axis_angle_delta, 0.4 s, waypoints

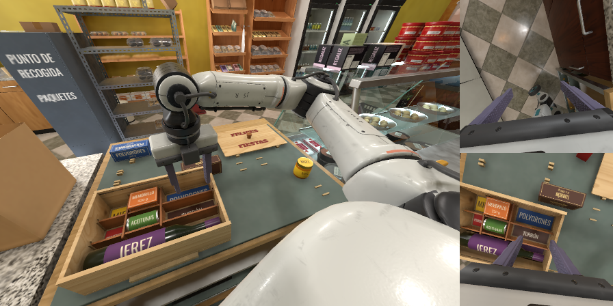R 418 -158 150, 12 -2 -99, -23 -97 -1, 72. L 217 466 93, 0 0 -100, 87 -50 0, 128. Base. Head -40 38. Camera 136 -55 475, 60 -51 -62, -64 -77 0

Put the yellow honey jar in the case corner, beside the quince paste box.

right position: -4.7 -14.2 -0.4; rotation: -0.21 -0.67 0.71 8.5
left position: 0.0 0.0 0.0; rotation: 1.00 0.06 0.05 0.1
base: 0.0 0.0 0.0
